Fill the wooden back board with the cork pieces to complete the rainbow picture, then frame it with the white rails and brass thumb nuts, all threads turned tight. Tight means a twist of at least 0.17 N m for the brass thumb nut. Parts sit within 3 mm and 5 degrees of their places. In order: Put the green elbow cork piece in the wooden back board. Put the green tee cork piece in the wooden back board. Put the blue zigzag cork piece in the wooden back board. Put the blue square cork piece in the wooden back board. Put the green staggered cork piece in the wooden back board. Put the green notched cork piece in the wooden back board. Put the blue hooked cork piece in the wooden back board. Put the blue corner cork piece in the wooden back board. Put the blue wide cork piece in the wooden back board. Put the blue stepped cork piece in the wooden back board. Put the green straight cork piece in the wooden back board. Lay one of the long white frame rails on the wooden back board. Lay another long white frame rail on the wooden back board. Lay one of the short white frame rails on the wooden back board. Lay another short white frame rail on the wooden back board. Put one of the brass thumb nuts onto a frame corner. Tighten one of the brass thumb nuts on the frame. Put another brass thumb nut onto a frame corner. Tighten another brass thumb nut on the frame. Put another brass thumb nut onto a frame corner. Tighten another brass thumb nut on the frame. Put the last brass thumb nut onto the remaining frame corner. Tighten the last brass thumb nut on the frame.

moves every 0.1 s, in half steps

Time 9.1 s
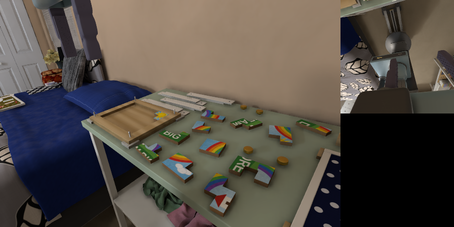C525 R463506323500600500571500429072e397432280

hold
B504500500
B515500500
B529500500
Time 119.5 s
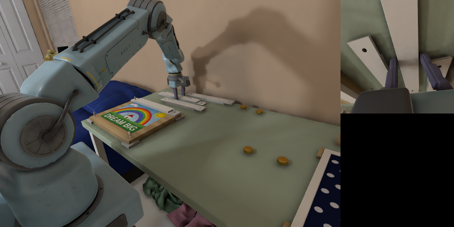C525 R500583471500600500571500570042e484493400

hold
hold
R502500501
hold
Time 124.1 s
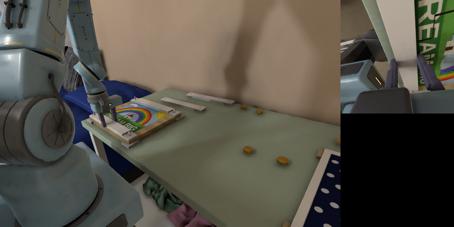C525 R431578404500600500572500570035e443450378

hold
hold
R500500500500500500510
hold
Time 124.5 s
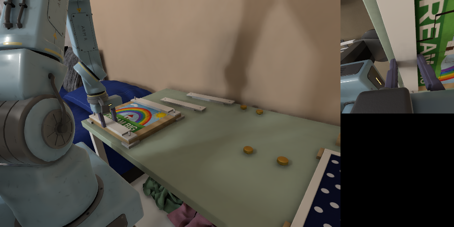C525 R431578403500600500571500570035e443450378

R500500500500500500507
hold
R500498500
R500484500
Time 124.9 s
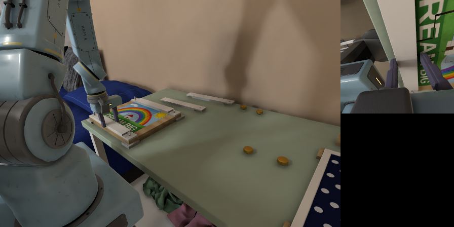C525 R431578403500600500571500570042e443450378

R500466500
R512456508
R533452522500498500500
R561460538500496500500
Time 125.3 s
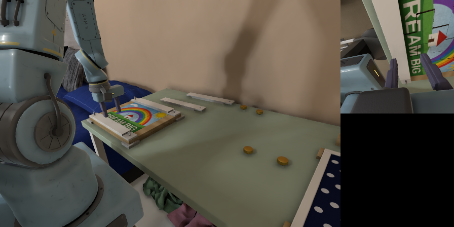C525 R435569406500600500571500570042e448445370

R583476552500494500500
R597490563500494500500
R602496565500494500500
R602500565500494500500
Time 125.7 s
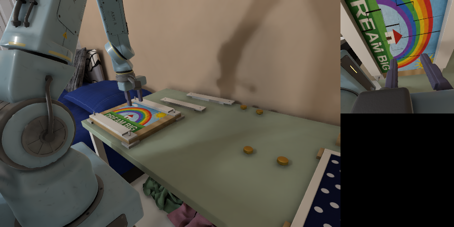C525 R455565419500600500568500573042e462449370

R602500565500492500500
R604500566500492500500
R603500568500494500500
R600502566501494498500
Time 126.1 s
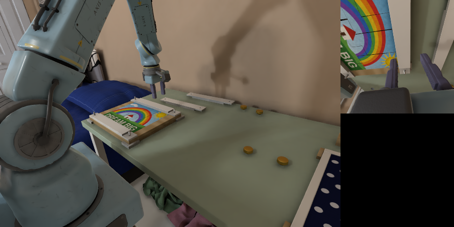C525 R481565435500600500564501577042e475457374

R598506564503494499500
R587514556502494501500
R573524547
R548532534501498498500
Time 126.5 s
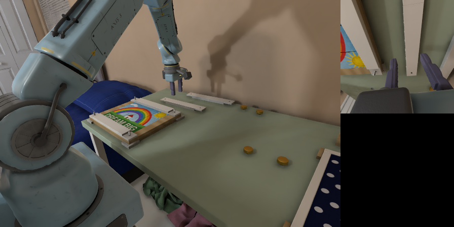C525 R499569447499600500561500579042e486469380

R528536518501498498500
R512526508
R503512503
hold
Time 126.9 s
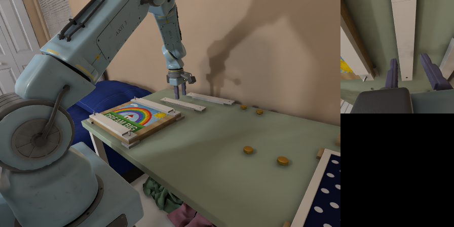C525 R501574449500600500560500580042e488474383

hold
R500502500
R500512500500506500500
R500524500500512500500
R500532500500514500500
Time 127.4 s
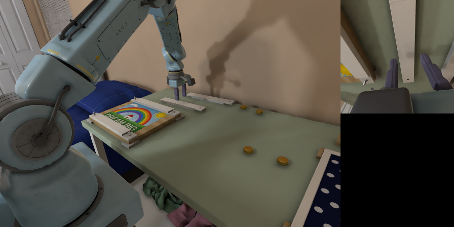C525 R501577449500600500564500577042e488475385

R500532500500512500500
R500528500
R500520500
R500512500
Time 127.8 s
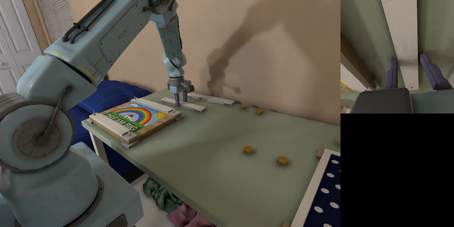C525 R501582449500600500568500573042e489478387

R500506500500500500487
hold
R502500501
hold
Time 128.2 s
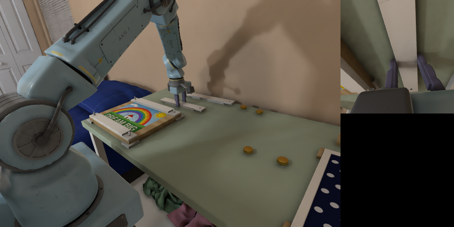C525 R501584449500600500568500573035e489479387

hold
hold
R500500500500500500490
hold
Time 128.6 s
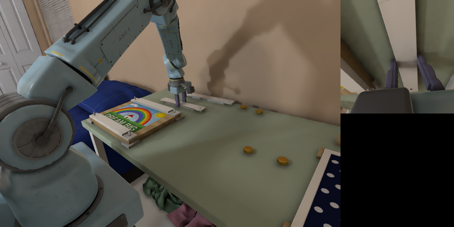C525 R501584449500600500568500573035e489479387

hold
R500480500500502500500
R498460499500506500500
R493440489500522500500
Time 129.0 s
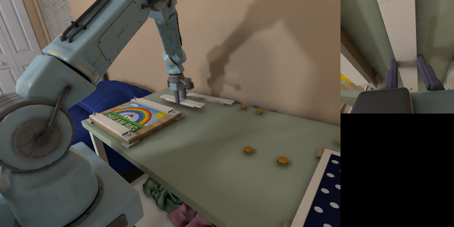C525 R501578448500600500571500571035e488476386

R485430476500538500500
R473432455500556500500
R461446436500570500500
R453466422500580500500
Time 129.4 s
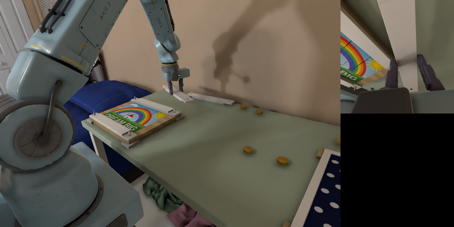C525 R494565437500600501595500532035e480462377

R449480416498584499500
R447492414497586501500
R446500413499586502500
R448508412500582500500
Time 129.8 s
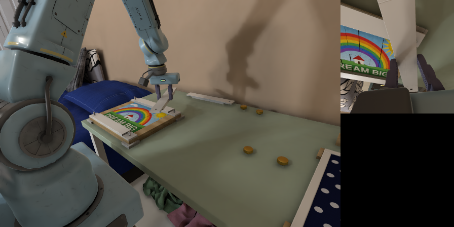C525 R483563418500600501595500468035e467450369

R449516416498576499500
R457528430500562500500
R469538449500544500500
R484538473499526502500
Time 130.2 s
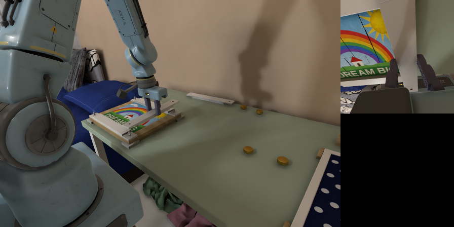C525 R475570405500600500573500432035e460446367

R494532492499512502500
R501520498498504499500
hold
R499500502500500500500
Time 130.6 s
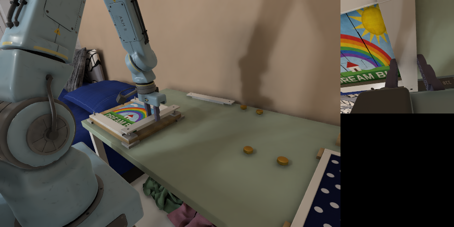C525 R474574404500600500571500430035e461449371

hold
R500500500
R500502500
R502504501
R502508501
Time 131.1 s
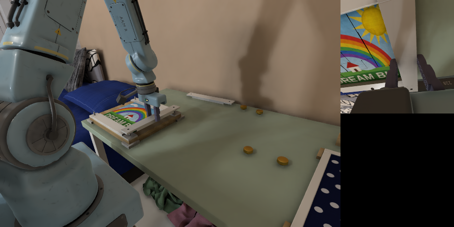C525 R474574404499600500571500430035e461449371

R500510500
R500510500
R501510498
R501510498
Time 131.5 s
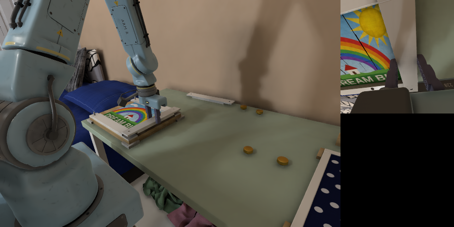C525 R475576404499600500571500430035e462450373

R500510500
R500510500
R500508500
hold
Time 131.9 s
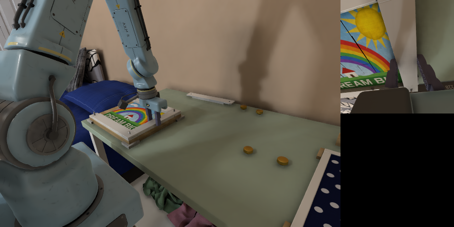C525 R475578404499600500571500429035e463452374

hold
R500500500500500500510
hold
R500500500500500500506
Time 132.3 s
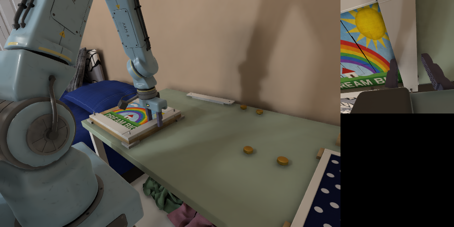C525 R474578404499600500571500429045e463452374

R500498500
R500496500
R500480500
R501462503500496500530
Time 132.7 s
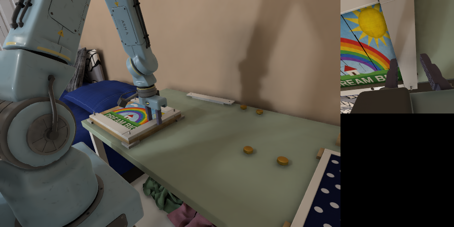C525 R474577404499600500571500429042e462450373

R517452517500484500500
R539452535500470500500
R564464554498452499500
R581478571499434497500
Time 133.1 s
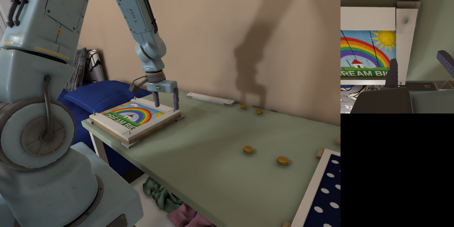C525 R482567411500600500585500447071e465448368

R591492578499422497500
R591498578501418498500
R591502578501414498500
R591502580501414496500
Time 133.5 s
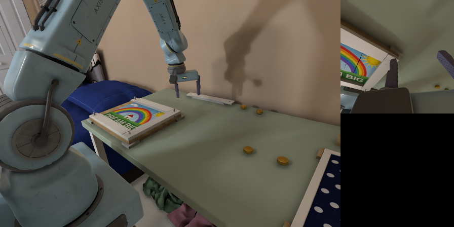C525 R505565431502600500599498514072e480458373

R591506580501416496500
R589510580503420497500
R579522570503434499500
R563530556503450499500
